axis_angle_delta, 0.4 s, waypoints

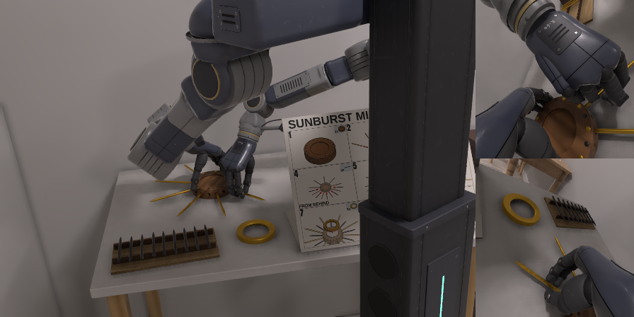R 473 -22 821, 2 1 -100, -32 95 0, 10, tips 15 35 125, 24 59 126, 6 59 126, -10 42 57, -22 41 52. L 574 12 830, 0 0 -100, -14 99 0, 96, tips 15 18 121, 21 -111 122, 4 -110 124, -13 -105 122, -28 -103 103. Base. Camera -626 634 1479, 79 -47 -40, -54 -84 -9

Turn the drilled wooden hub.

right position: 0.0 0.0 0.3; thumb: 0.0 0.0 0.0; index: 0.0 0.0 0.0; middle: 0.0 0.0 0.0; ring: 0.0 -0.2 0.5; little: 0.1 -0.2 0.7
left position: 0.0 0.0 -0.1; rotation: -0.94 0.05 -0.33 0.1; thumb: 0.0 -1.9 0.5; index: 0.0 0.8 0.3; middle: 0.1 0.8 0.1; ring: 0.0 0.3 0.1; little: 0.0 0.0 0.0
base: 0.0 0.0 0.0
